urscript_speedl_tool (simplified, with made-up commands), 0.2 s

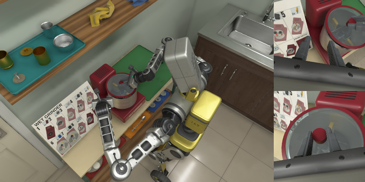R -99 1080 822, -80 58 15, 18 0 98, 31. L -195 1023 666, -13 64 76, 98 0 17, 40. Base. Camera 1348, 0 82 57, 100 0 0

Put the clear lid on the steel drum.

right: speedl(in_tool([-0.036, -0.001, 0.022, -0.01, 0.02, -0.01]), a=5)
right: rq_move(206)
left: speedl(in_tool([0.000, 0.000, 0.000, 0.00, 0.00, 0.00]), a=5)
left: rq_move(162)
set_base([0.000, 0.000, 0.00])
